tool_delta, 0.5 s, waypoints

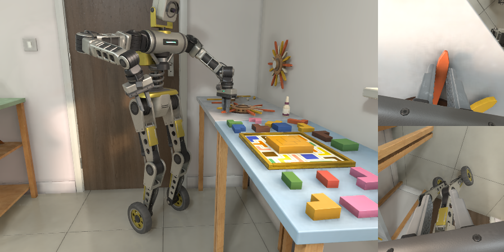R -181 205 1097, 21 92 34, -82 35 -45, 28. L 208 293 1462, -1 100 -1, -62 0 79, 17. Base. Camera 1145, 0 26 97, 100 0 0

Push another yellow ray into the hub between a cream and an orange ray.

R500498500499500500500 L500500493500498500515 B500500501
